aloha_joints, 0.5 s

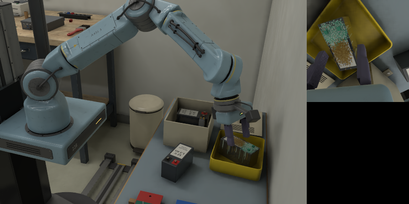R joints -25 53 -58 82 32 60 159, 694 -89 76, 26 -17 -95, -55 -83 0, 55. Torso joints 468. Camera 693 -795 544, -26 84 -47, 95 30 1
[-0.441, 0.932, -1.008, 1.436, 0.555, 1.053, 2.767, 0.76, 0.468]

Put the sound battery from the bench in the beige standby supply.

[-0.574, 1.078, -1.439, 1.547, 0.605, 1.442, 2.948, 0.76, 0.469]
